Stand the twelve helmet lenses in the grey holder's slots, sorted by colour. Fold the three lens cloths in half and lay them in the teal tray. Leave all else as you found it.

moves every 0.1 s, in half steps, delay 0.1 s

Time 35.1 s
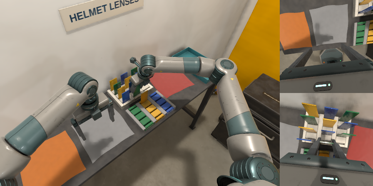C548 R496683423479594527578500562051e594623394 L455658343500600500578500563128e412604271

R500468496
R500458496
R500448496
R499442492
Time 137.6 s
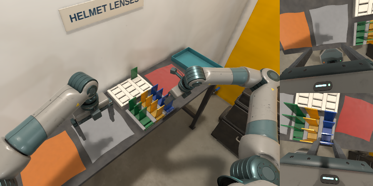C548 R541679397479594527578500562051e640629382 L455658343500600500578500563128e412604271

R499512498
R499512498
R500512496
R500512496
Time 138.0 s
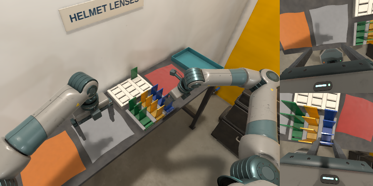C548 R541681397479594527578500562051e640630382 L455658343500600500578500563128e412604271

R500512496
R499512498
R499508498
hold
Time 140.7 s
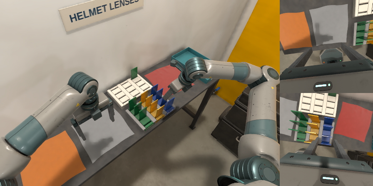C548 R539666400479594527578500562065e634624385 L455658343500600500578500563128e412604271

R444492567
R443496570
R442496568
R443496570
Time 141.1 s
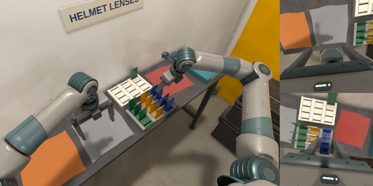C548 R530665411479594527578500562065e624623388 L455658343500600500578500563128e412604271

R443496570
R443498570
R442498568
R442498568
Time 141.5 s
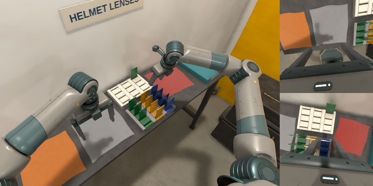C548 R520665423479594527578500562065e614623391 L455658343500600500578500563128e412604271

R442496568e431492512
R442496568
R442496568
R442496568
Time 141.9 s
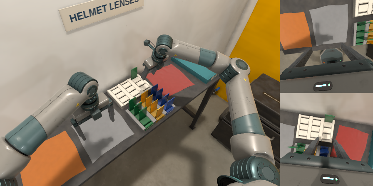C548 R510665435479594527578500562065e602621393 L455658343500600500578500563128e412604271

R443496570
R443496570
R443496570
R444500567
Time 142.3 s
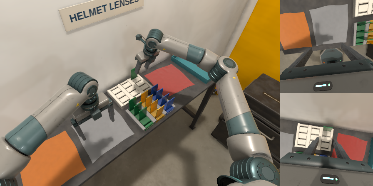C548 R501665447479594526578500562065e588621394 L455658343500600500578500563128e412604271

R447510564503500501500
R458530549
R472550531
R487562516
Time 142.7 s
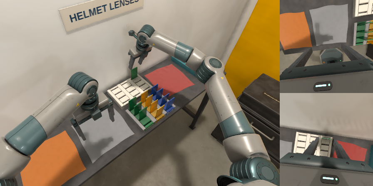C548 R492668458479594526578500563065e576622393 L455658343500600500578500563128e412604271

R496562506
R500554500
R501546497
R500536496
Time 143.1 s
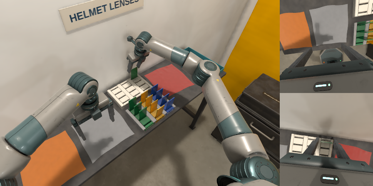C548 R491678459479594527578500562065e576627394 L455658343500600500578500563128e412604271

R498528496
hold
R501506497
hold
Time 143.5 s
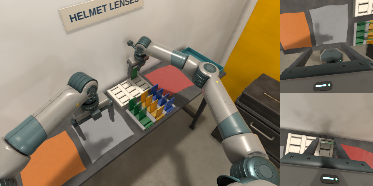C548 R491683459479594527578500562065e577629394 L455658343500600500578500563128e412604271

hold
hold
R501498497
R502500499500500500496
hold
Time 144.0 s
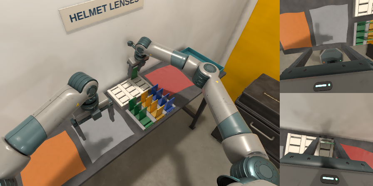C548 R491683459479594527578500562063e577630394 L455658343500600500578500563128e412604271

R502498499500500500496
hold
R500496496500500500496
hold
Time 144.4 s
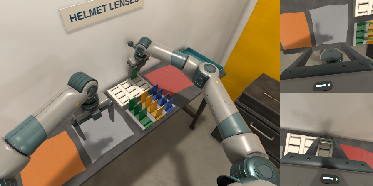C548 R492683460479594527578500562053e577630394 L455658343500600500578500563128e412604271

R500498496500500500496
hold
R501498497500500500496
hold
hold
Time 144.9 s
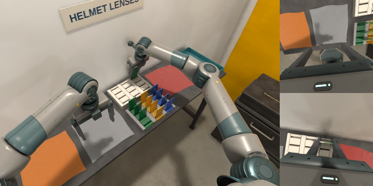C548 R492683459478594527578500562051e577630394 L455658343500600500578500563128e412604271

hold
R501488497
R501480497
R499466498
R498454496
R498442496
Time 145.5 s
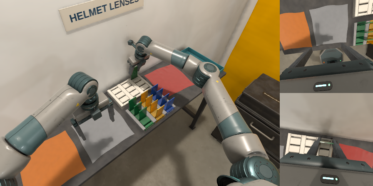C548 R492680460479594527578500562051e577628394 L455658343500600500578500563128e412604271

R499432494
R500420496
R500412496
R500400496
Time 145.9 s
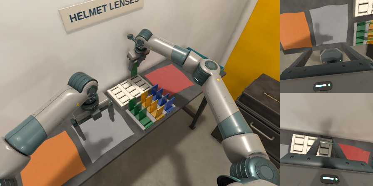C548 R492669459479594527578500562051e575622393 L455658343500600500578500563128e412604271

R501394491502500499500
R505400470
R511418443
R518448416
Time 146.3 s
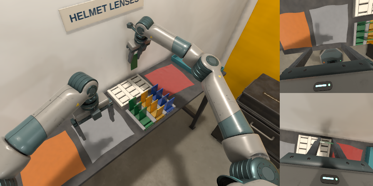C548 R492653457479594528578499563051e575613392 L455658343500600500578500563128e412604271

R523474397
R526492387
R524498383
R523500381e555500501
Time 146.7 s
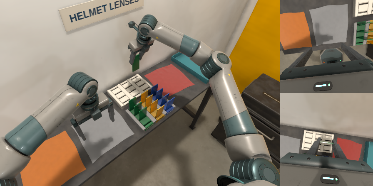C548 R495648441479593529578499562051e587613392 L455658343500600500578500563128e412604271

R523500381e548496499
R525500381
R526500382
R523500381
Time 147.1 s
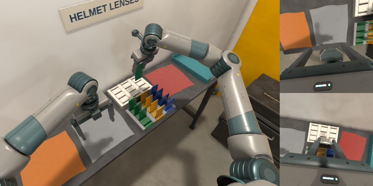C548 R499648422479593529578499562051e595612392 L455658343500600500578500563128e412604271

R523500381
R523500381
R526500382
R524500383e507486495
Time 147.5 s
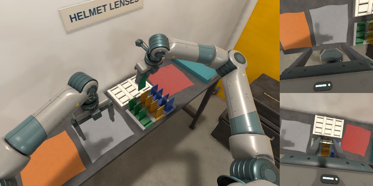C548 R504648403478593529578499562051e599611391 L455658343500600500578500563128e412604271

R523500381e502482495
R523500381e498480494
R522506384e492484497
R520528400e491496499
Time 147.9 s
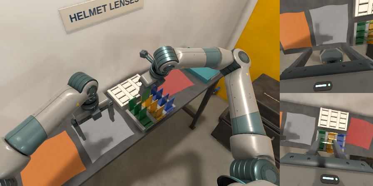C548 R508649384478593529578499562051e600607390 L455658343500600500578500563128e412604271

R516554419
R510578448
R506588473
R502584490
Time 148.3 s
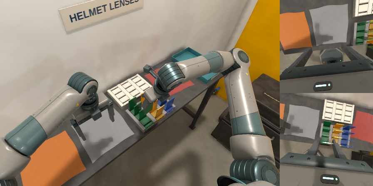C548 R510658372479594528578499562051e598611391 L455658343500600500578500563128e412604271

R500576496
R500564496
R500552496
R499540498
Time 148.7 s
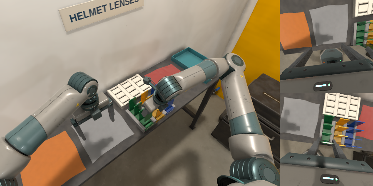C548 R510670372479594528578499562051e598618393 L455658343500600500578500563128e412604271

R501530497
R501518497
hold
hold
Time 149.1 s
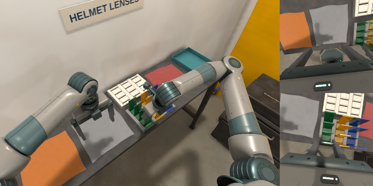C548 R510676372479594528578499562051e598620393 L455658343500600500578500563128e412604271

hold
R499498498
R499502498e500498500
R499508498
R499510498
R501512497
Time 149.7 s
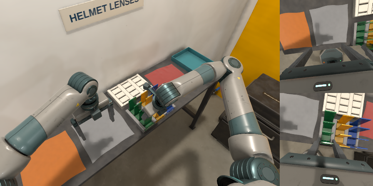C548 R510677372479594528578499562051e598620393 L455658343500600500578500563128e412604271

R501512497
R501512497
R499512498
R499514498
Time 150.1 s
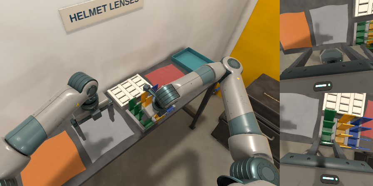C548 R510679372479594528578499563051e598622394 L455658343500600500578500563128e412604271

R501514497
R501514497498502501500
R501512497
R499512498
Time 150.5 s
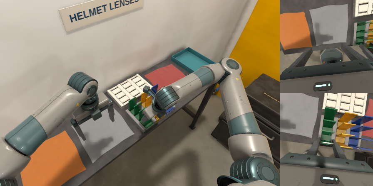C548 R510682372479594527578500562051e599623394 L455658343500600500578500563128e412604271

R499510498
hold
hold
R501498497
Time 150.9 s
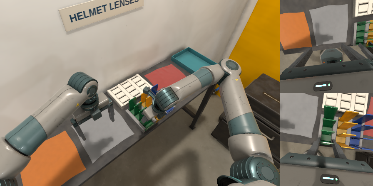C548 R510683372479594527579500562051e599624394 L455658343500600500578500563128e412604271

hold
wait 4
R498498496500500500514
hold
hold
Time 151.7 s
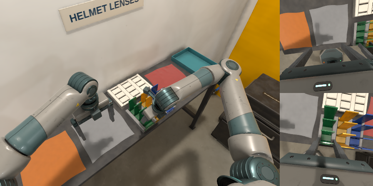C548 R510683372479594527579500562065e599624394 L455658343500600500578500563128e412604271

hold
hold
hold
R501490497
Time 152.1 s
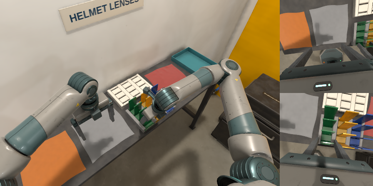C548 R510683372479594527579500562065e599624394 L455658343500600500578500563128e412604271

R501482497
R501468497
R499460498
R499448498502498499500
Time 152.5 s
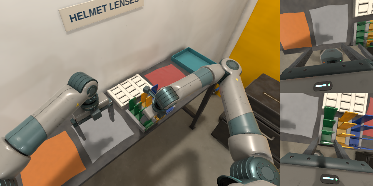C548 R510680372479594527579500562065e599622394 L455658343500600500578500563128e412604271

R501442497
R498432494
R494426492499500498500
R489432485492500492500
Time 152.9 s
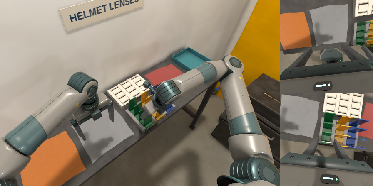C548 R510671372479594527578500563065e598617393 L455658343500600500578500563128e412604271

R485444480486500488500
R483458477483500486500
R483470477484500487500e464476496
R487476479486500488500
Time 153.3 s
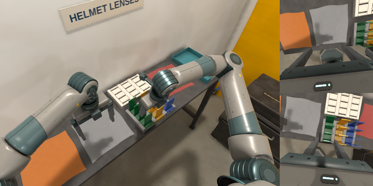C548 R508662369485597520578500563065e592611392 L455658343500600500578500563128e412604271

R491482484490498491500
R495488489
hold
hold
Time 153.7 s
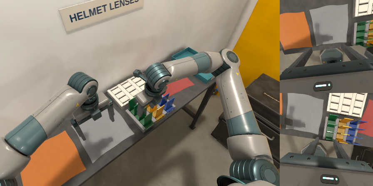C548 R506659367489598514578499563065e589609391 L455658343500600500578500563128e412604271

hold
B501503498
B503511490
B506523479
B510535467
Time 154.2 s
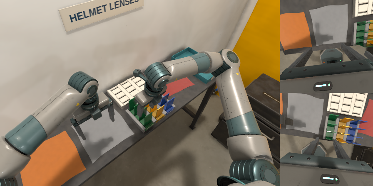C548 R507659367489598514579500562065e589609389 L455658344500600500579500561128e409604273

B514546458
B517555450
B518561444
B520564440
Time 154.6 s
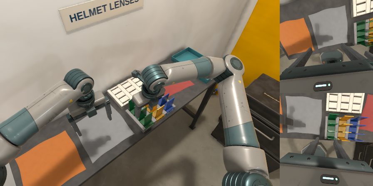C548 R503659364491598516586499552065e588609375 L449658348500600500586500551128e394604285

B520565439
B520563440
B519560444
B517554450
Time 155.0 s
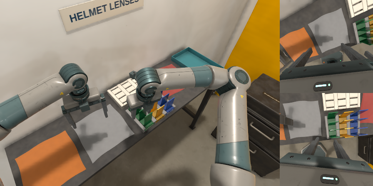C548 R500659361494598517593499536065e586609358 L444658355500600500594500535128e379604302

B513546458
B510535468
B507523479
B503510490
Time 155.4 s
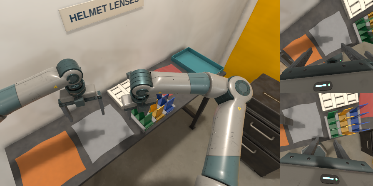C548 R496659360496598518597499526065e583609348 L440658360500600500597500525128e371604313

hold
hold
hold
hold
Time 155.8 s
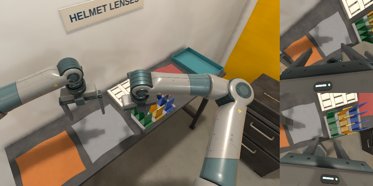C548 R498659360496598518597500525065e583609348 L442658360500600500597500524128e372604313

hold
R491502495500498500500 L497504503500498500496
R485504491497494499497 L499508507500496500488
R474510489497490497500 L497514514500492500500
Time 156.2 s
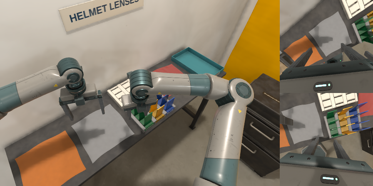C548 R497659360496598518597499525065e582609348 L441658361500600500597500524116e372604313

R464514487495488498500 L493520520500488500490
R454520485494486496500 L492528527500486500500
R448524481492482497495 L491534534500482500486
R438528477491478495500 L490538539500480500500
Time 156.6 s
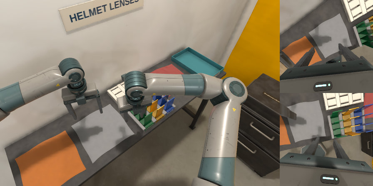C548 R491662358497599514595499532057e575610351 L440662365500600500595500531093e373607315

R431532475490476496500 L488542544502478499484
R423534472490474496500 L487548551502476499500
R420538471488472497494e417520525 L486552554502472499480
R423544472487470495500 L487558556501470502500
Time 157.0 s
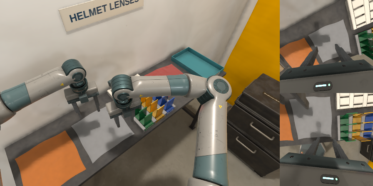C548 R479668354498600508589498545051e562613356 L438670373500600500590500543061e375612318

R428550474487470495500 L489562550501470502494
R439560478490476496500 L491566545503474501500
R449572483 L492570536502482499500
R464580487 L495570524502490499500
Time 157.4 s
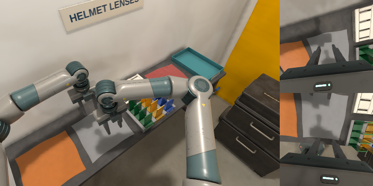C548 R467677350501600500581499559051e550619359 L436680381500600499582501557050e378618321

R477582492 L497568514
R485576496 L499562507
R490568498 L499558503
R493558499 L500548500
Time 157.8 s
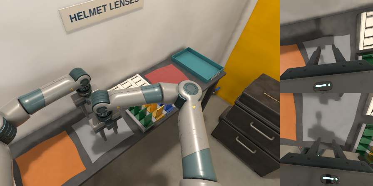C548 R463690350501600500580500560051e546627360 L436692384500600499580500560050e378625322

R495550498e496528502 L499542498e502518504
R497538497 L501532497e503512503
R497528499 L499524498e503512503
R497516497 L501512497
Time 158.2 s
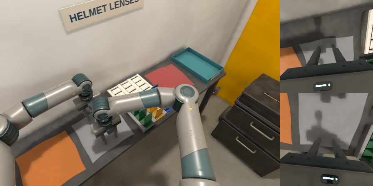C548 R462699350501600500580500560051e546631361 L436699385500600500580500559050e378627322

R499508498
hold
hold
hold
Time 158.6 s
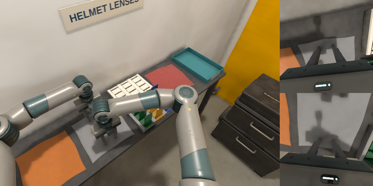C548 R462701349500600500580500560051e546632361 L436700384500600500580500559050e378628322

hold
hold
R502498499 L502500499
hold
hold
L501498497
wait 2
R501500497
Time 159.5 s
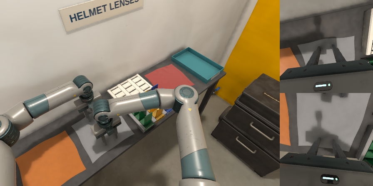C548 R462700350500600500580500560051e546632361 L436701384500600500580500559050e378628322

R501502497 L499502498
R501504497 L499506498
R499506498 L501508497
R499506498 L501508497
R499506498 L501508497
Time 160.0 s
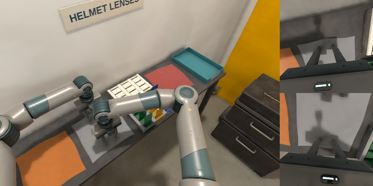C548 R462701350500600500580500560051e546633361 L436701384500600500580500559050e378628322

R500506500 L501510497
R500508500 L501508497
hold
hold
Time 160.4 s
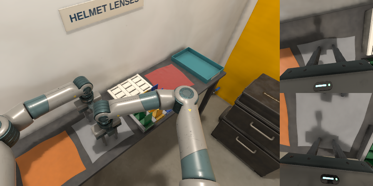C548 R462702349500600500580500560051e546633361 L436702384500600500580500559050e378628322

hold
R502506499
R502504499499500503500 L501506497
hold
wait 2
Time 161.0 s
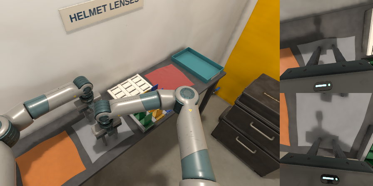C548 R462702350499600500580501560050e547633361 L436702384500600500580500559050e378628322

hold
hold
R499504498500500500492 L501506497500500500493
hold
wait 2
